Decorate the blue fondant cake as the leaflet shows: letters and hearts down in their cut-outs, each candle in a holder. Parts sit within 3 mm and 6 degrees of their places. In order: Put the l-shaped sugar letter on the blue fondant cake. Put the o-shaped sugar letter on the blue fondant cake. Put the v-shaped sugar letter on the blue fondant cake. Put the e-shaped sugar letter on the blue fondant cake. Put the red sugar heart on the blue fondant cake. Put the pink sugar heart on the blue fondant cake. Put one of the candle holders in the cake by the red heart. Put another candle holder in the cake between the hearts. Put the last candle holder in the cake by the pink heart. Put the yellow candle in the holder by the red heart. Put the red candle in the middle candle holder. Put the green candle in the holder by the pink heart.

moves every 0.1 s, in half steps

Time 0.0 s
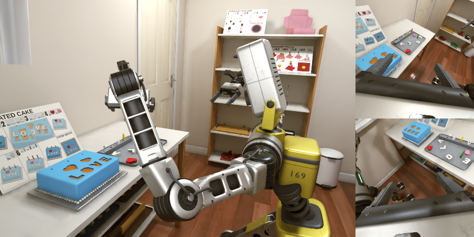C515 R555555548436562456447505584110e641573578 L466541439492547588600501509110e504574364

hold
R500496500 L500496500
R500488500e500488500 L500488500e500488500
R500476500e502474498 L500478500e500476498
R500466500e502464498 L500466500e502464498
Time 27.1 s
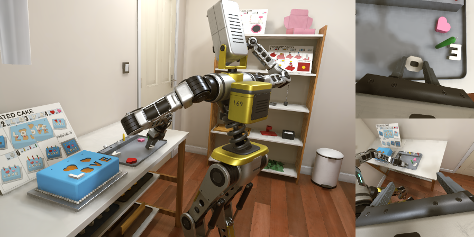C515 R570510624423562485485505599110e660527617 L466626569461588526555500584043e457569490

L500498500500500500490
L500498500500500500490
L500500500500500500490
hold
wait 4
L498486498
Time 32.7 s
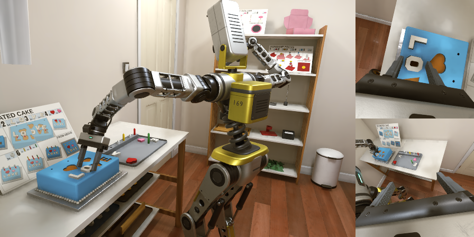C515 R570510624423562485485505599110e660527617 L418606458482588456407500537059e471520439

hold
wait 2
L500488500
L500476502500502500500
L501470513500510500500
L502470527500522500500
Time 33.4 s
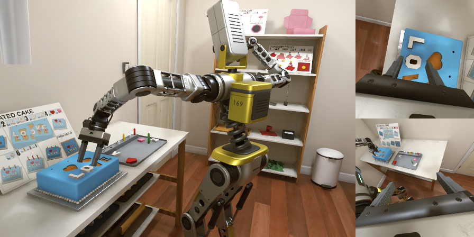C515 R570510624423562485485505599110e660527617 L418601460480588457409500542059e473519438

L503474544500536500500
L504482558500546500500
L506490569500554500500
L506496571500558500500
L506500569500560500500
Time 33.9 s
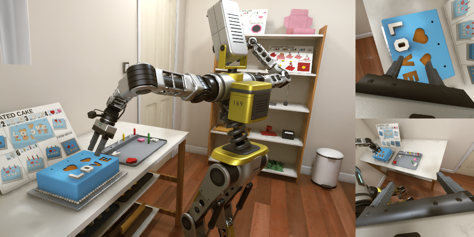C515 R570510624423562485485505599110e660527617 L419597477462588471440500580059e474517438

L506504569500562500500
L506504569502562500500
L506506571502562500500
L506508569500560500500
L506508569500560500500
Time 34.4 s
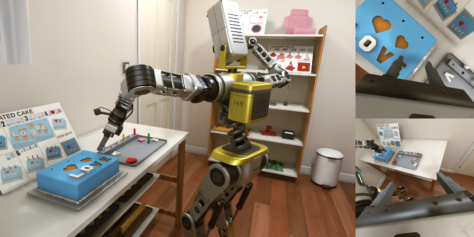C515 R570510624423562485485505599110e660527617 L421599496452588497495500600059e472518438

L506510569500562500500
L508512569500562500500
L508514567500562500500
L506514567500562500500
L506514567500560500500
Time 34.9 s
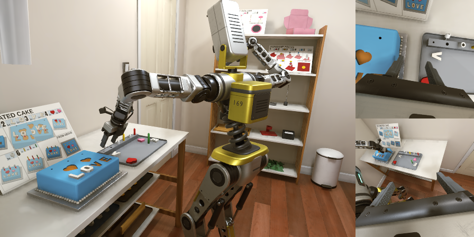C515 R570510624423562485485505599110e660527617 L422603515459588524552500586059e469522441

L508516567502560500500
L508518567502562500500
L507520565500562500500
L507524563500562500500
L509526563500562500500
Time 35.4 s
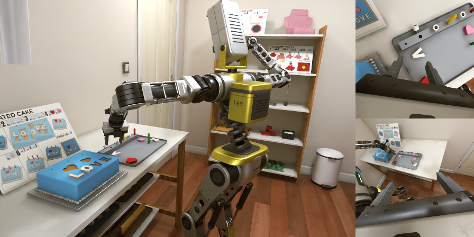C515 R570510624423562485485505599110e660527617 L425609533480588543590499543059e463532447

L508528561500562502500
L506532557500562502500
L507534542500556500500e481544543
L506532530500546500500
L503526515500532502500
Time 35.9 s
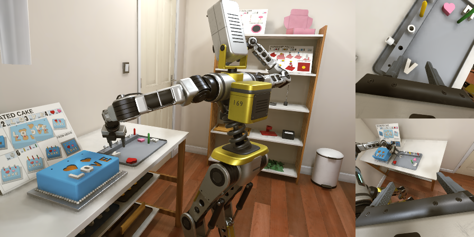C515 R570510624423562485485505599110e660527617 L426617546504588548600500493059e457546458

L501520504502520502500
L500512500
L500508500500502500500
hold
hold
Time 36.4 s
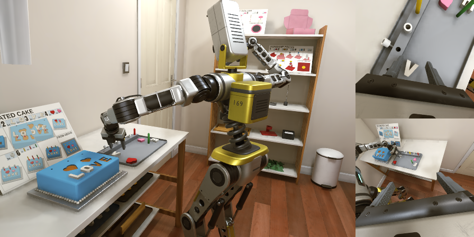C515 R570510624423562485485505599110e660527617 L426620546506588548599500487059e457548460

hold
L500500500500500500487
L498502500
L498510498
L496518497498500500500
L498522498
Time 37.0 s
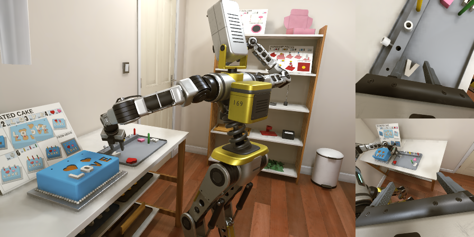C515 R570510624423562485485505599110e660527617 L426622545506588547599500487046e457549461

L500520500
L500516500
L500510500
hold
hold
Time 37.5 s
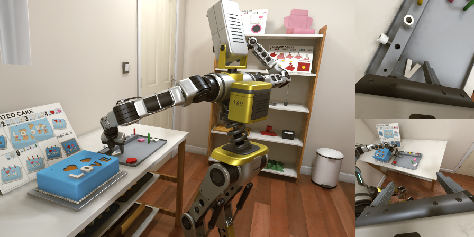C515 R570510624423562485485505599110e660527617 L426626545506588547599500487046e457551462

hold
L500500500500500500460
L500500500500500500460
L500500500500500500463
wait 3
L500488500
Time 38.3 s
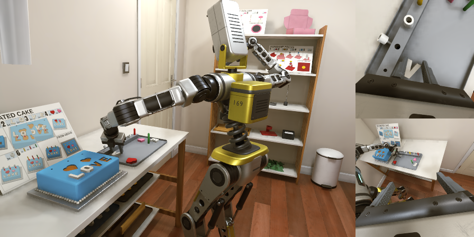C515 R570510624423562485485505599110e660527617 L426626545506588547599500487037e457551462

L499474496500498500500
L497458485500490500500
L496450471500480500500
L495446448500468500500
L493446427500456500500
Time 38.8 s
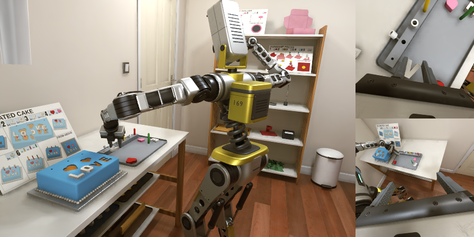C515 R570510624423562485485505599110e660527617 L425616540501588547600500498037e459541453

L491448416502448500500
L490456412500444498500
L490460410500442498500
L490464410500442500500e549426463
L489468408500442500500e549434471
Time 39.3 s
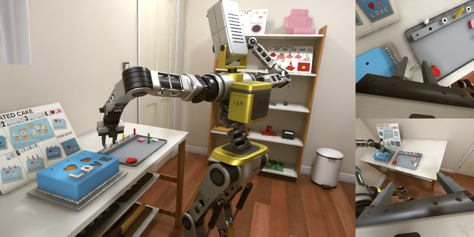C515 R570510624423562485485505599110e660527617 L422602514475588540585500553037e471518440

L487472405500442500500e550442474
L490478404500442498500
L490480404500442498500
L490486402500440500500
L490496404500442500500
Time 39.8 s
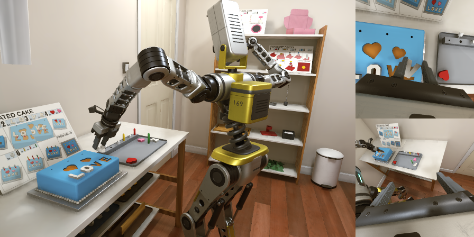C515 R570510624423562485485505599110e660527617 L420596487457588521543500590037e484505434

L490510420500450500500
L492520441498458500500
L497524467498468500500
L499522487500480500500
L500516498
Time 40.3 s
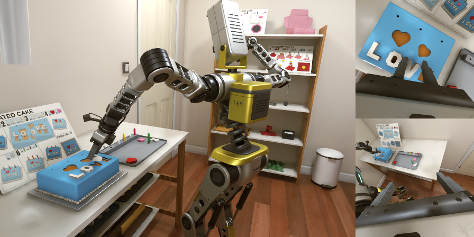C515 R570510624423562485485505599110e660527617 L418600473453588505509500600037e485507433

L500508500500498500500
hold
hold
hold
L500508500
L500516502500498500500
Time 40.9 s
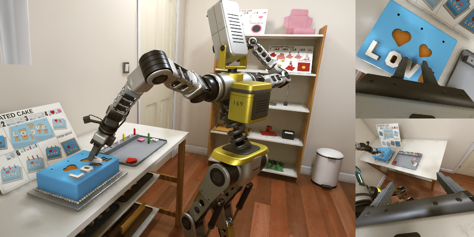C515 R570510624423562485485505599110e660527617 L418602473453588504509500600037e485508433

L500516502
L500512500
L500510500
L500508500
L500506500
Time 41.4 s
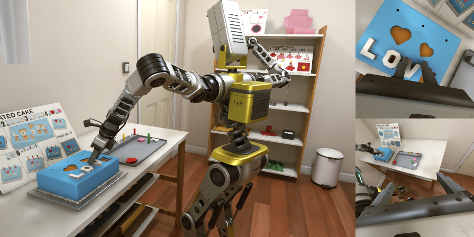C515 R570510624423562485485505599110e660527617 L418606474452588504508500600037e483510433

L500504500
hold
hold
L500502500500500500510
L500502500500500500508
hold
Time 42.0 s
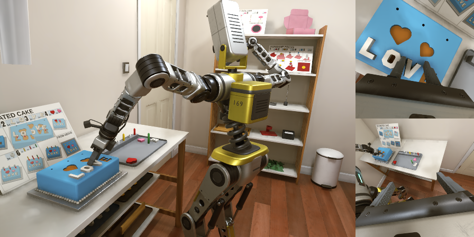C515 R570510624423562485485505599110e660527617 L418606474452588504508500600045e483510433

hold
hold
hold
L500486500
L503474505
L511470525500510498500
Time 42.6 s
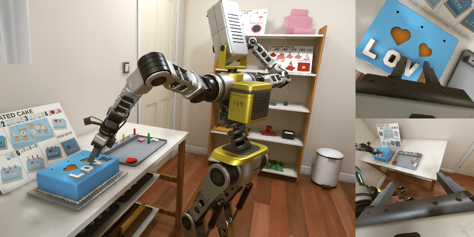C515 R570510624423562485485505599110e660527617 L419603475453588504508500600045e484509433

L519472547500520498500
L527476567498528498500
L534480583498532498500
L536484589500536498500
L536486589500536498500
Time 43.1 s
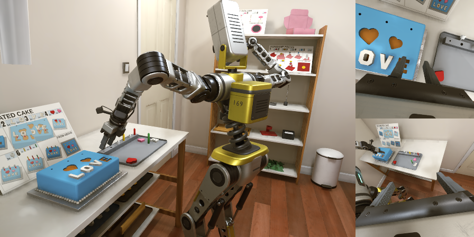C515 R570510624423562485485505599110e660527617 L427597496458589517537500593045e482508434

L536488589500536498500
L538492592500536498500
L538494592500536500500
L536494589498536500500
L536496589498536498500
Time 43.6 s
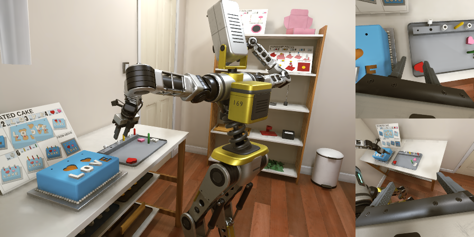C515 R570510624423562485485505599110e660527617 L437594521467590529567500575045e473517438

L538498592500536498500
L538500592500536498500
L536500589498536498500
L536502589498536500500
L538504590500536500500
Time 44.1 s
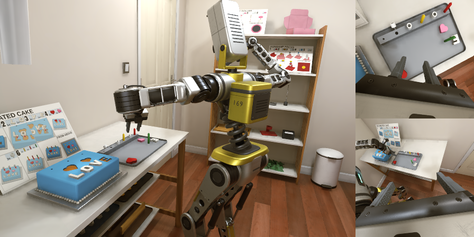C515 R570510624423562485485505599110e660527617 L448595546480591538588500547045e460537451

L538506590500536500500
L536508589498536500500
L536512589498534500500e476550585
L538516590500534500500
L539518588500536500500
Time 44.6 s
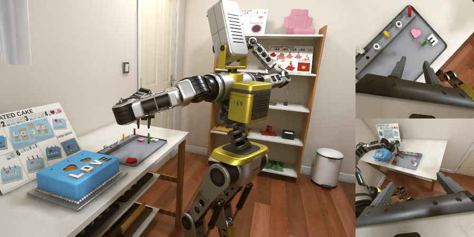C515 R570510624423562485485505599110e660527617 L458598571494591541599500515045e452553475

L537522586498536500500
L535526585498536500500
L536534583500536500500
L533544576500536500500
L529554567498534500500
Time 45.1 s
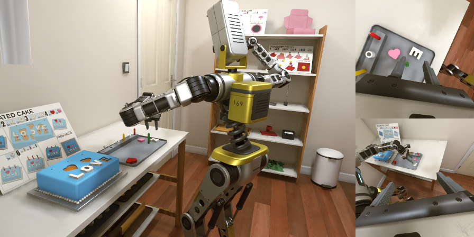C515 R570510624423562485485505599110e660527617 L468608594509592538598499479045e454562499

L520556549500534502500
L512554529500534502500
L506542509500528500500
L502528502500518500500
L500516500500508500500
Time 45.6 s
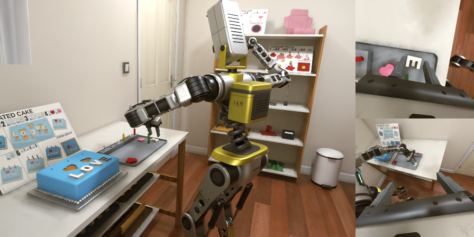C515 R570510624423562485485505599110e660527617 L470619599517592534590499456045e457566508

L500508500
hold
hold
hold
L500500500500500500514
L500502500
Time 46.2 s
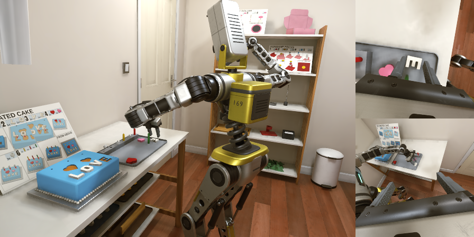C515 R570510624423562485485505599110e660527617 L470620599517592534590500456046e457567508

hold
hold
L500502500
L500510500
L498520498500500502500
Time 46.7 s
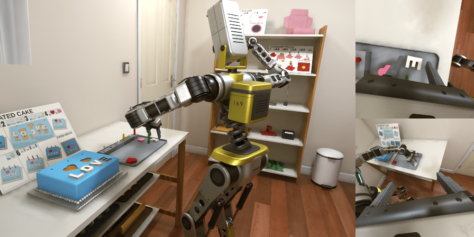C515 R570510624423562485485505599110e660527617 L470622599517592534590500456059e458567508

L498522498
L500518500
L500514500
L500510500
L500506500
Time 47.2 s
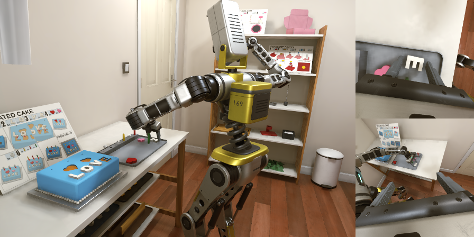C515 R570510624423562485485505599110e660527617 L470626599517592534590500456059e458569508

hold
hold
hold
L502500500500500500460
L502500500500500500460
L500500500500500500460
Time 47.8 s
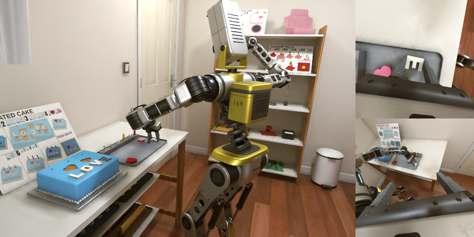C515 R570510624423562485485505599110e660527617 L470626599517592534590500456043e459569508

L500500500500500500490
L500500500500500500490
L500500500500500500490
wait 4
L500488500
L498472498
L496456497500490500500
L497444495500478500500
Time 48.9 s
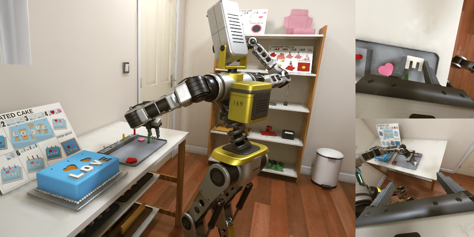C515 R570510624423562485485505599110e660527617 L470619599515592535592500461043e457567508

L493430484500468500500
L488420471500458500500
L484420460500448500500
L480430449500442498500
L476438440500442498500
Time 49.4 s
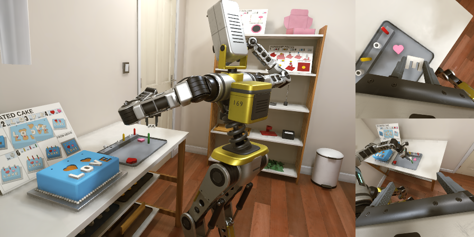C515 R570510624423562485485505599110e660527617 L466598588498592539600500506043e453560498

L473446433498442500500
L470454428498440500500
L469462424498440500500
L470470418498442500500
L469476416498442500500
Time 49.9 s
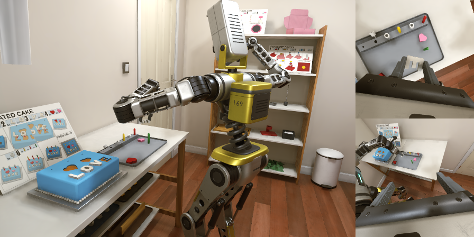C515 R570510624423562485485505599110e660527617 L458587567477592531581500558043e451554484

L467480415500440500500
L467484415500440500500
L467488413498440498500
L468494411498440498500
L467496413498442500500
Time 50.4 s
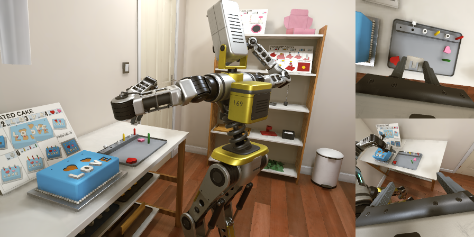C515 R570510624423562485485505599110e660527617 L449583543465592514536500593043e453547467

L467498413498442500500
L467502413500440500500
L469504414500442500500
L470506412498442500500
L469510414500440500500
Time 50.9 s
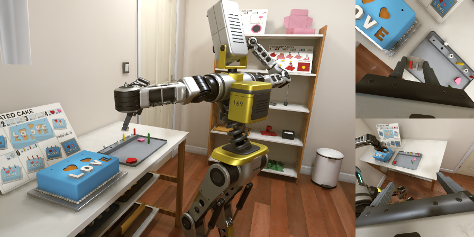C515 R570510624423562485485505599110e660527617 L440584518463593493480500598043e459536452

L469514414500442500500
L469516414498442500500
L471520416498442500500
L470526418500442500500
L472534419500442500500
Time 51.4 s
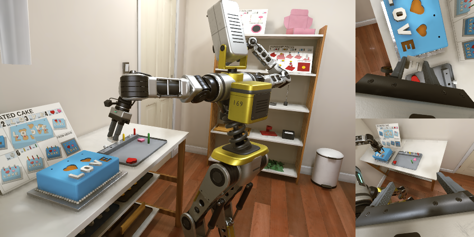C515 R570510624423562485485505599110e660527617 L432590495473593474431500572043e467524443

L473538425500442500500
L479540443500448500500
L486538460500458502500
L494534478500472500500
L497526493500482500500
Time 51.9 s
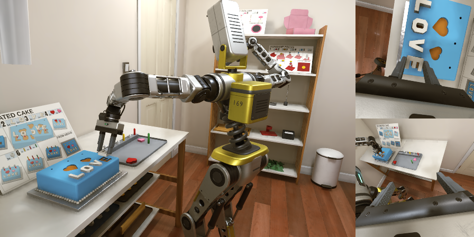C515 R570510624423562485485505599110e660527617 L428600483485593465408500539043e467523442

L500516500
hold
L500500500500500500500
L500500500
hold
hold
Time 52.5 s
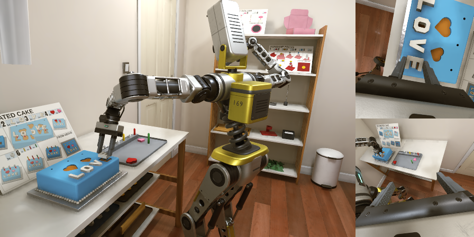C515 R570510624423562485485505599110e660527617 L427602483486592465407500537043e467525443

L502508502
L502514502
L502516500
L500512500
L500508500
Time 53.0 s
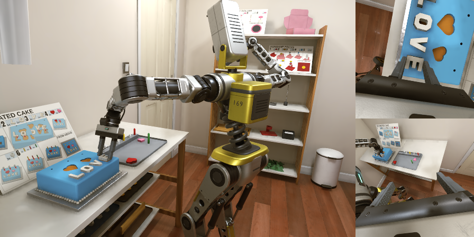C515 R570510624423562485485505599110e660527617 L428605483486592465407500537043e466526444

L500508500
L500508500
hold
L500502500
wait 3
L500500500500498500516
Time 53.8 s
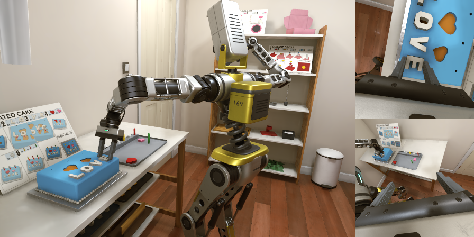C515 R570510624423562485485505599110e660527617 L428606483486592465407500537043e466527444

hold
hold
hold
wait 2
L500488500
L503474505
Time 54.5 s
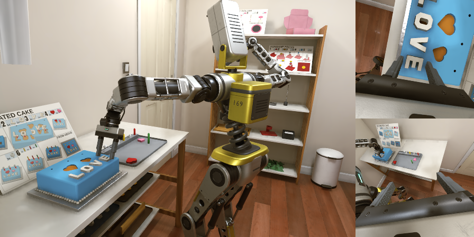C515 R570510624423562485485505599110e660527617 L428605483486592465407500536059e466526444

L513472523500496500500
L525480546500492502500
L537496569500490500500
L543512585500486500500
L547526590500484500500e462574565
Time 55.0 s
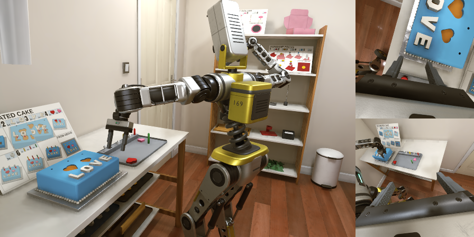C515 R570510624423562485485505599110e660527617 L437603500489593464404500527059e461536450

L547534588500484500500e469574571
L543540585500484500500e476574573
L543548577500484500500e485568572
L533548564500486500500e495564560
L525546546500486500500e513578544
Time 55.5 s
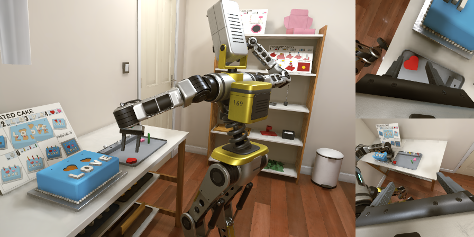C515 R570510624423562485485505599110e660527617 L448615521495592462401500513059e455556469

L515538524500488500500e522570523
L507528508500492500500e519542508
L500516502502496500500e510516502
hold
L500502500
